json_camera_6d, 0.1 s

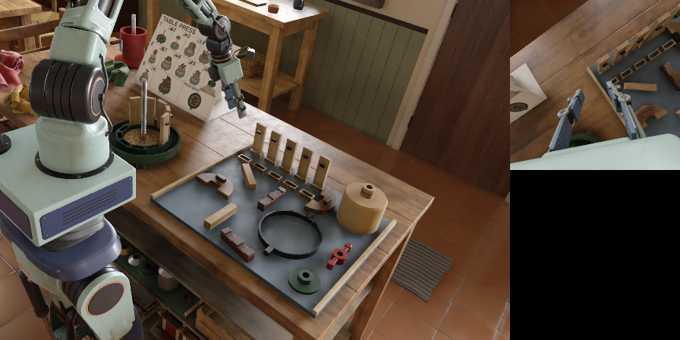R -59 -200 1413, 18 69 70, 52 54 -66, 54. Base. Camera 830, 15 -81 -56
{"arm": {"position": [-0.059, -0.200, 1.413], "rotation": [0.832, -0.490, 0.259, 0.523, 0.538, -0.661], "gripper": 0.054}, "base": [0.000, 0.000, 0.000]}

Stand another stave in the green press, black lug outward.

{"arm": {"position": [-0.008, -0.184, 1.412], "rotation": [0.697, -0.602, 0.389, 0.706, 0.484, -0.517], "gripper": 0.054}, "base": [0.000, 0.000, 0.000]}
